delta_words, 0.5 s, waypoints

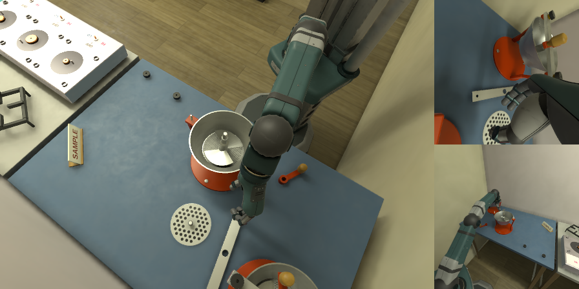R 66 605 135, -38 91 19, 19 28 -94, 42, tips 15 18 124, 21 75 125, 4 76 125. Camera 741, 3 90 43, 100 -3 0

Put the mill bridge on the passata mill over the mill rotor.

R right 13 down 82 away 2 tipaway 2 cw 1 tipright 2 open 1t500500500m500500500
